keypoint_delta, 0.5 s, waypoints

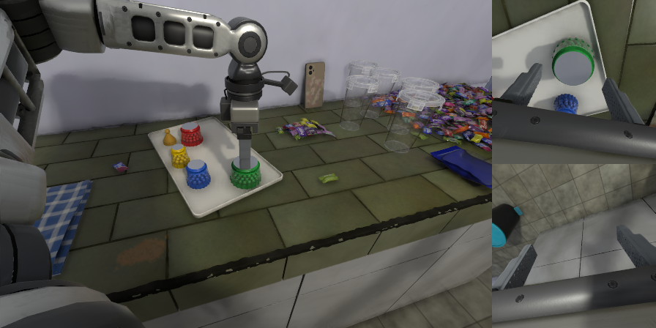R 551 227 -72, 12 98 18, -99 14 -9, 110. L -2 270 397, 0 100 0, 0 0 -100, 83. Base. Head 34 38. Camera 356, 0 61 79, 100 0 0

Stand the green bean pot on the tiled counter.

R447588585443429654578519485 L500500500500500500500500500 B500500500 E499500
